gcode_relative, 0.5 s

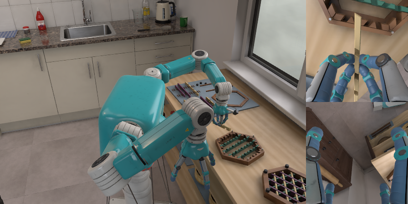R 303 -445 344, 0 0 -100, 83 56 0, 126, tips 0 -73 123, 72 0 123, 0 72 123, -72 0 123. L 435 200 84, -1 0 -100, 18 -98 0, 10, tips 0 12 122, 11 0 123, 0 -12 122, -11 0 122. Base. Camera 293 -1094 974, -14 85 -51, 99 15 -3

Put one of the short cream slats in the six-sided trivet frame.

T1 G91 G1 X0.3 Y-0.1 Z-0.1
T2 G91 G1 X42.5 Y-110.0 Z-1.8 A-0.5 B0.0 C-33.7 S0.0
